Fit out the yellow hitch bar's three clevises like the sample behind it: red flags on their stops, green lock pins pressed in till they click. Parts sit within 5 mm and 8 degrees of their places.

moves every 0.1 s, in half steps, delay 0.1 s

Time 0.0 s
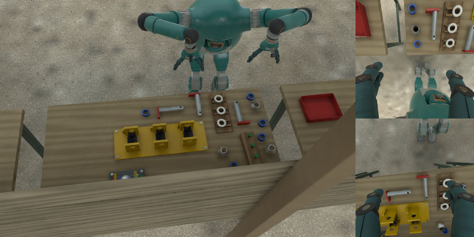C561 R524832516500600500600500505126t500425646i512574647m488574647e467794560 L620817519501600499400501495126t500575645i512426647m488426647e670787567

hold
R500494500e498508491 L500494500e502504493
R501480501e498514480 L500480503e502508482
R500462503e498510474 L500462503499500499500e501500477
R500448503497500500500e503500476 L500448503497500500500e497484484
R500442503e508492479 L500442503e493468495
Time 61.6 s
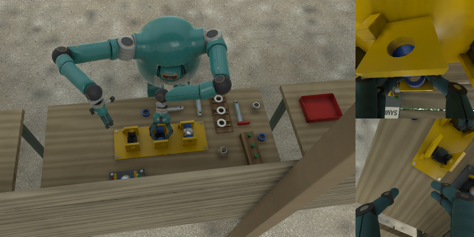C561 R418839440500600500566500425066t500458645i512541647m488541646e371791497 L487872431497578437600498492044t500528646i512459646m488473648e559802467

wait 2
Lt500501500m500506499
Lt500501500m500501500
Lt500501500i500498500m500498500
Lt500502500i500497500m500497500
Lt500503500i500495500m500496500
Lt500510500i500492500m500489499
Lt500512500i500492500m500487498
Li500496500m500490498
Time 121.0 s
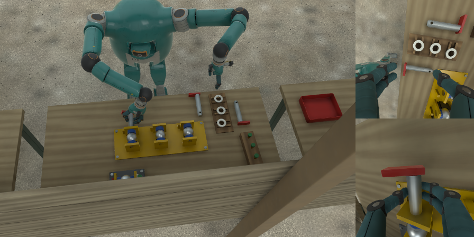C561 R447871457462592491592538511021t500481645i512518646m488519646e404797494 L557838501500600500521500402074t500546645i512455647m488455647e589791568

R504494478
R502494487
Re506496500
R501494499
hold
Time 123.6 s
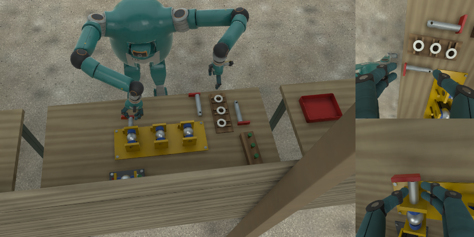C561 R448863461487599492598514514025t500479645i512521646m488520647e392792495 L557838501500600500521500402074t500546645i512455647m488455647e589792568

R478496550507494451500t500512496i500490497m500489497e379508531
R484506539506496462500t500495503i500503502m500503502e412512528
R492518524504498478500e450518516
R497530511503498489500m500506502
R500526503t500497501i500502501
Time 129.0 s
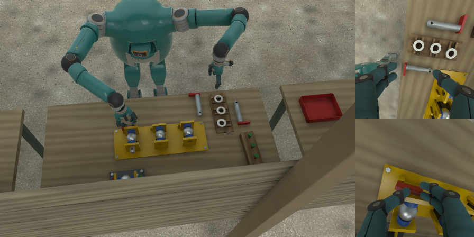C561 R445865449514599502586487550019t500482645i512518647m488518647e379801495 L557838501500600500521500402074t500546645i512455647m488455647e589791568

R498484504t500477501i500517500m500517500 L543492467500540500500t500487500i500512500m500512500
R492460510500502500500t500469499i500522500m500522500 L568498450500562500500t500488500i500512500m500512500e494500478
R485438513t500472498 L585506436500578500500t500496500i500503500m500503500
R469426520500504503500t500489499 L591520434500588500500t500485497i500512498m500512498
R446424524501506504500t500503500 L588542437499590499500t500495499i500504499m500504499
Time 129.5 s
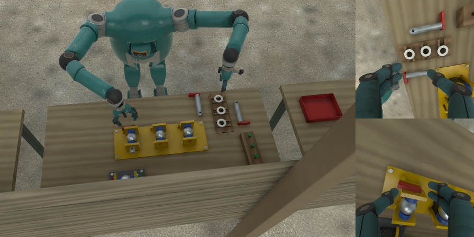C561 R443857451514599502586487549067t500453645i512538647m488537647e377797496 L570838491499600500480500402051t500534645i512466647m488466647e588792563

R429424529501508504500t500508501i500501500m500501500e444452534 L582562439497592500500t500485497i500513498m500513498
R415434537500508506500 L575584446499596499500t500506502i500497501m500498501
R404446540501508507500 L568600452499598499500
R392458544501510507500 L552608462499590499500t500509502i500494501
R380466549501510507500t500501500 L535606473497578500500
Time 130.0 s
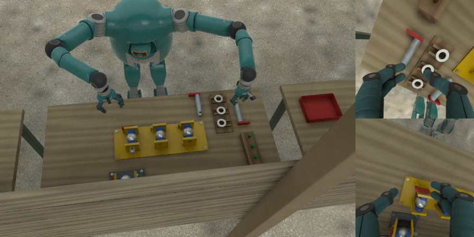C561 R424839460509600501590491543067t500457646i512541647m488541647e360787506 L591855476499600501413500451040t500529645i512472646m488472646e585801550

R371478554501510507500 L519580488497552500500
R371490554501510507500e417498581 L507546496499524499500
R371502554501510507500e420504588 L501520499
R374512552501510507500e430510587
R397520541503508506500e448514571
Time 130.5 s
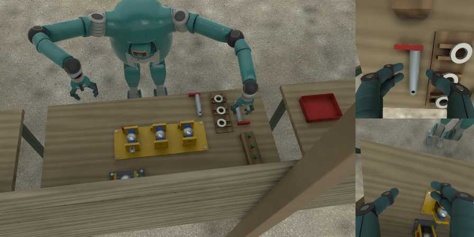C561 R390834473504600499594497534066t500458646i512541647m488541647e337786527 L596873472500600500401500489046t500532645i512469646m488470647e584808546

R429518529501506504500e468510551
R465514515
R488504505
hold
hold
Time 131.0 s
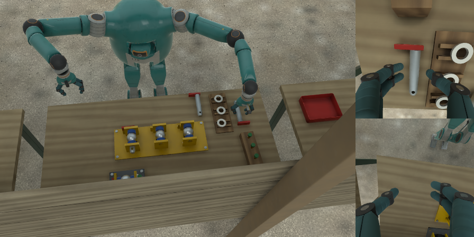C561 R374838480501600500595500530066t500458646i512541647m488541647e328789539 L596873472500600500401500488046t500532645i512469646m488470647e584809546

hold
hold
hold
R501502499
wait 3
L499508499t500499500i500501500m500501500
L500518497t500493499i500505499m500506499
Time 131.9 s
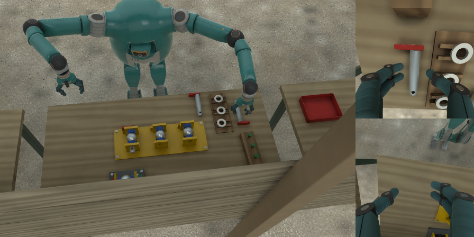C561 R374838480500600500595500530066t500458646i512541647m488541647e329789539 L596873472500600500401500488046t500532645i512469646m488470647e584809546

L503532497t500497500i500503500m500502500
L503542497t500492498i500506499m500506499
L500540500t500501500i500500501m500499500
L499530499
L500520500
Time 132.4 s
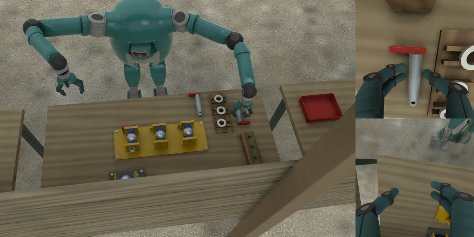C561 R374838480500600500595500530066t500458646i512541647m488541647e329789539 L597881472500600500401500488034t500526644i512474646m488474646e584812545

L501514499i500499500e497500497
hold
L500500500
hold
hold
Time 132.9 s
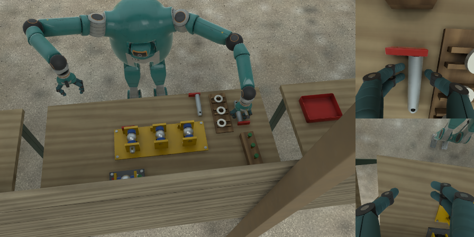C561 R374838480500600500595500530066t500458646i512541647m488541647e329789539 L597884472500600500401500488039t500529645i512472647m488472646e583813544

Lt500497500i500504500m500503500
Lt500496500i500505500m500504500
Li500505500
Lt500496500i500505500m500504500
Lt500496501i500505500m500504501
Li500505500m500504501
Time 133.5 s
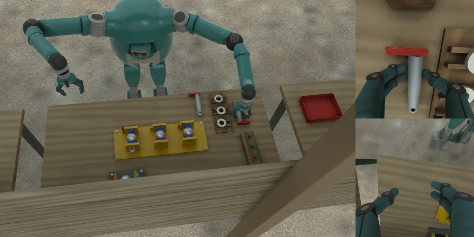C561 R374838480500600500595500530066t500458646i512541647m488541647e329789539 L597884472500600500401500488029t500524645i512478647m488477646e584813544

Lt500496500i500505500m500504500
Lt500500499i500501500m500506500
Lm500506500
Lt500493498i500506498m500504498
Lt500479493i500515495m500513495
Lt500469485i500524490m500521490
Lt500467482i500526488m500525488
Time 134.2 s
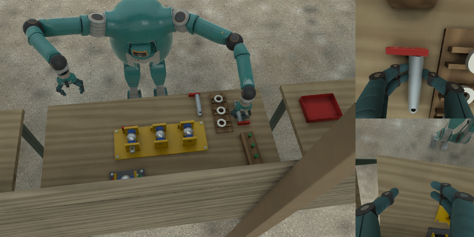C561 R374838480500600500595500530066t500458646i512541647m488541647e329789539 L597884472500600500401500488022t500521645i512482647m488482647e584813544

L500492500t500468483
L500484500i500526488
L500472500
L497458500501494501500
L487444501501474504500
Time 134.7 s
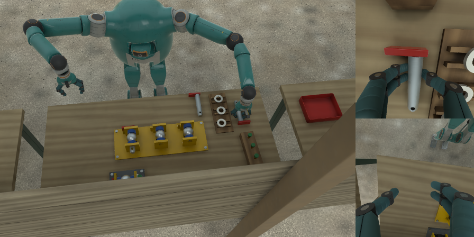C561 R374838480500600500595500530066t500458646i512541647m488541647e329789539 L597883472500600500401500488020t500519645i512482646m488482646e584812545

L476428503500452506500
L463420507500432508500
L451418509501420510500
L443428508505418512500
L437436508505420512500
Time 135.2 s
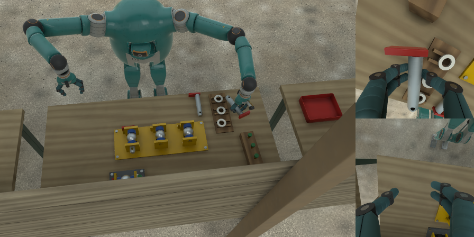C561 R374838480500600500595500530066t500458646i512541647m488541647e329789539 L589866473494600499417494444020t500519645i512482646m488482646e585805548

L431446511506418513500
L423450513509414513500e502472517
L417458513511414515500e501476513
L413466514512414516500e502482511
L416476514515416516500e501488507
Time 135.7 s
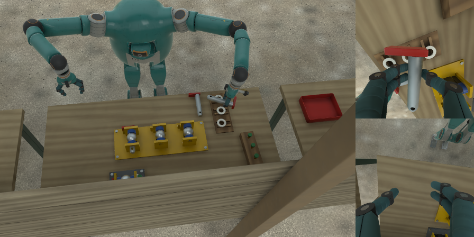C561 R374838480500600500595500530066t500458646i512541647m488541647e329789539 L570852476484599496480493402020t500519645i512482646m488482646e586798553

L417482513516420515500e500490503
L414490513516420515500e500494500
L413498514518418516500e500496500
L416506514519418518500e500496497
L419512514520422517500e497496494
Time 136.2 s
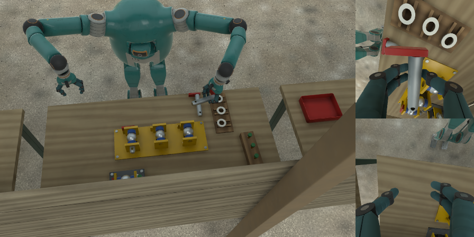C561 R374838480500600500595500530066t500458646i512541647m488541647e329788539 L547850479475597494552508415020t500519645i512482646m488482646e586796554

L420522513523422517500e498498491
L420530513525418518500e496502490
L426544513526418520500e496508487
L437550511526424520500e496510487
L454552509522438515500
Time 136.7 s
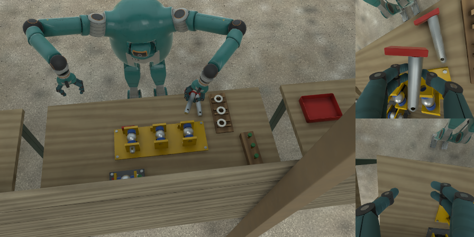C561 R374838480500600500595500530066t500458646i512541647m488541647e329789539 L525858483465593492591532475020t500520645i512482646m488482646e585797552

L471546507515458511500
L487534504508478506500
L497520503
L501506499
hold
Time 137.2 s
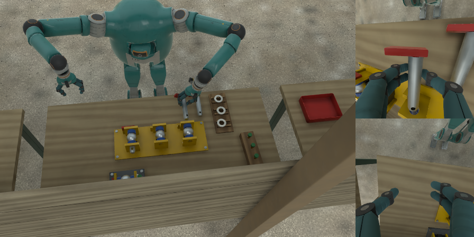C561 R374838480500600500595500530066t500458646i512541647m488541647e329789539 L518870484460591491591541511020t500520645i512482646m488482646e584800549

hold
hold
hold
L502498496
L505500490499502501500
L505502485
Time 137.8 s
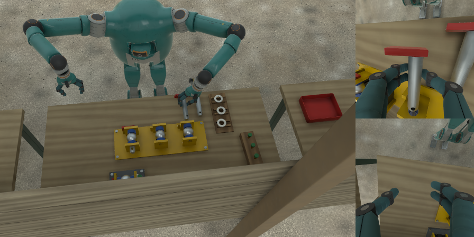C561 R374838480500600500595500530066t500458646i512541647m488541647e329789539 L518871483460591491591541511020t500520645i512482646m488482646e584800548

L504500480
L501498477
L503494476
L504494475t500469484m500526488
L504494469
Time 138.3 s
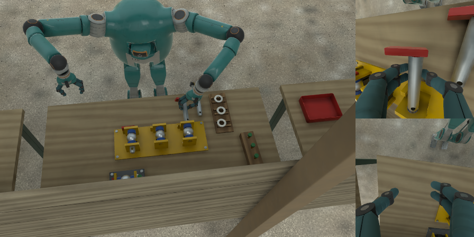C561 R374838480500600500595500530066t500458646i512541647m488541647e329789539 L519872478459591491591541510020t500520645i512482646m488482646e583802545

L506494465
L505494461
L505496461
L506496459
L506494462
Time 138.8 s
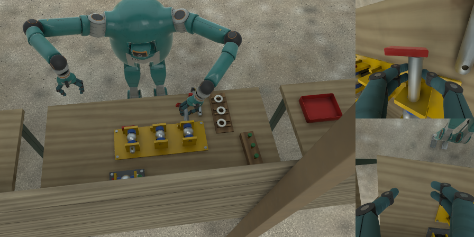C561 R374838480500600500595500530066t500458646i512541647m488541647e329789539 L520872468459591491591541510020t500520645i512482646m488482646e579804539

L505494466
L504494475
L504494486
hold
hold
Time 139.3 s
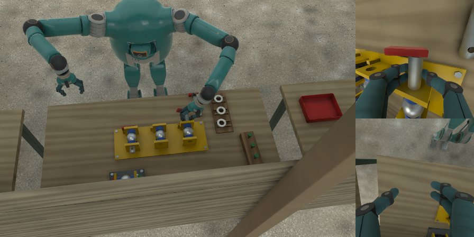C561 R374838480500600500595500530066t500458646i512541647m488541647e329789539 L521872461459591491591541510020t500520645i512482646m488482647e575806534

hold
L500498500500500500500t500483494i500514496m500514495
Lt500501500i500501500m500501500
L501498501t500501500i500499500m500499500
L501496501t500502500i500497500m500497500
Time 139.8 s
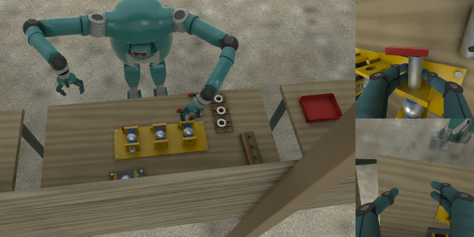C561 R374838480500600500595500530066t500458646i512541647m488541647e329789539 L521871461459591491591541510023t500522645i512481647m488481647e575806533

L504494502t500502499i500496499m500496499
L507486502t500507499i500492499m500491499
L513476502t500509500i500490500m500490500
L515468502
L513472502
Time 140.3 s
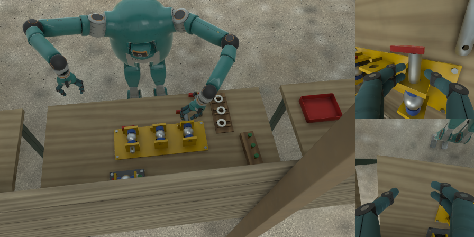C561 R374838480500600500595500530066t500458646i512541647m488541647e329789539 L523867461459591491591541510041t500530645i512472646m488472647e576805534

L507482502
L504490502
hold
hold
hold
L497498508500508492500t500492500i500508500m500509500
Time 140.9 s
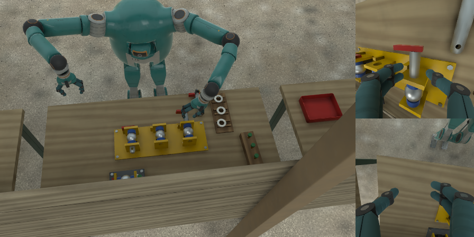C561 R374838480500600500595500530066t500458646i512541647m488541647e329789539 L524864461459591491591541510045t500532645i512469647m488469647e576803536

L492496518500516482500t500489500i500512500m500512500
L486492529502526469500t500489500i500512500m500512500e482468489
L482492540501534459500t500492498i500507498m500507498
L479490546501538453500t500498500i500503500m500503500
L481492547501538450500t500493498i500506498m500506498
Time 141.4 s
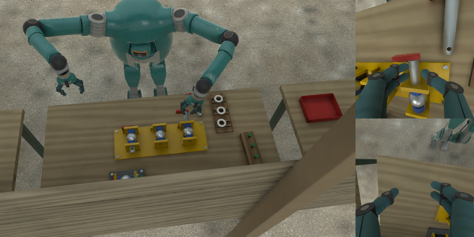C561 R374838480500600500595500530066t500458646i512541647m488541647e329789539 L522863467478598497597521493022t500520645i512481646m488481647e573797533

L482494546500538452500t500484494i500513496m500513496
L482500543501534456500t500499500i500501500m500502500
L487514530502524469500t500506503i500496502m500496502
L494528514501512486500
L500530506502504496500t500505502m500495501
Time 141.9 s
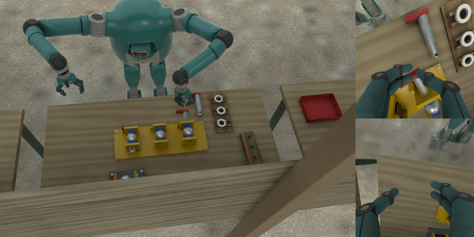C561 R374838480500600500595500530066t500458646i512541647m488541647e329789539 L519863478518598497591483463011t500514644i512486645m488487645e565791528

L500522503
L500512500
L500504500
hold
hold
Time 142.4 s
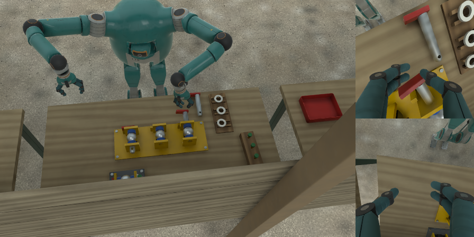C561 R374838480500600500595500530066t500458646i512541647m488541647e329789539 L519868479520598498590481461020t500519646i512482647m488482646e564793526

hold
L499498496499500499500
L499498490499500496500
L500498482
L500498473499500496500
L503500468
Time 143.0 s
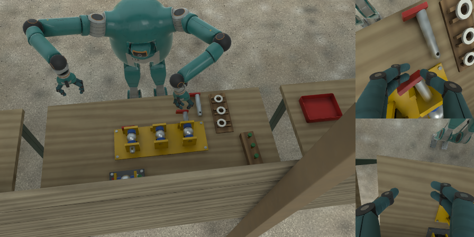C561 R374838480500600500595500530066t500458646i512541647m488541647e329789539 L519867476522598497590479461020t500519646i512482647m488482646e563793525

L505500466
L505500463500500500500
L504500459m500505499
L502500458m500507499e479500486
L502500455m500508499
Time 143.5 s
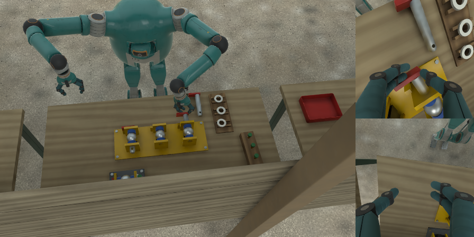C561 R374838480500600500595500530066t500458646i512541647m488541647e329789539 L520867469523597498589478460022t500519645i512482647m488477647e559795522

L504500453m500509498
L504502456m500509498
L503500468497498500500m500508498
L501500475m500509498
L501500483m500509497
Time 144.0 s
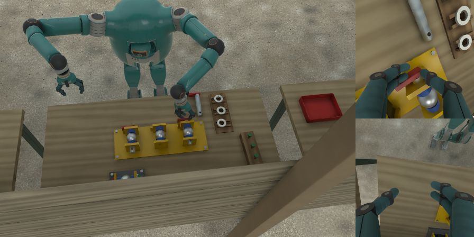C561 R374838480500600500595500530066t500458646i512541647m488541647e329788539 L520867461523597498589478461021t500520646i512482647m488480648e554796518

Lt500499500m500509497
hold
hold
L500500497t500498499
hold
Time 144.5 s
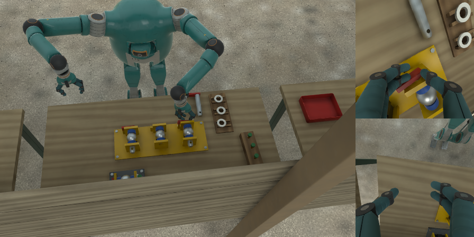C561 R374838480500600500595500530066t500458646i512541647m488541647e329788539 L521867459523597497590478461020t500520646i512482647m488485646e554796518

Lt500498499
Lt500497499m500503499
Lm500502499
hold
Lm500501499
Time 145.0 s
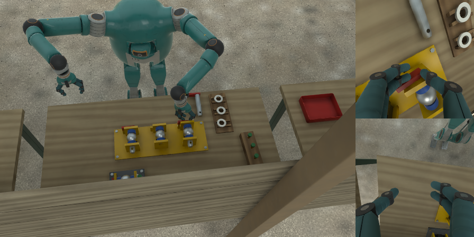C561 R374838480500600500595500530066t500458646i512541647m488541647e329788539 L521867459523597497590478462019t500520646i512482647m488485646e554796518

L499500496500500497500
L499500493500500494500m500501500
L498500491500500492500m500501500
L496500490500500492500m500501500
L496500493m500501500
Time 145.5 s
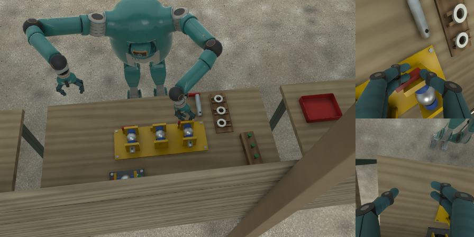C561 R374838480500600500595500530066t500458646i512541647m488541647e329788539 L521867458528596498588474461019t500519645i512482647m488483646e552796517

L497496497499498499500
L495492507498492504500m500500501
L492486512498484510500
L494480511496474514500t500501500
L494478503496468517500m500499500
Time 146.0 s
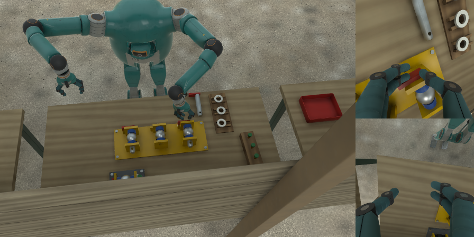C561 R374838480500600500595500530066t500458646i512541647m488541647e329788539 L519865460524597499592477469018t500518645i512482647m488483647e552795517

L496482493498470515500
L498492486499478511500
L501506486500488506500
L501514489500496503500
L500516494
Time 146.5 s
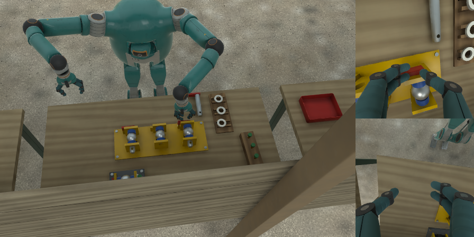C561 R374838480500600500595500530066t500458646i512541647m488541647e329788539 L518863457514599501598486488019t500519645i512482647m488482647e553796518

L500510497
L500506500
hold
hold
hold
L503494503t500505500i500495500m500494500
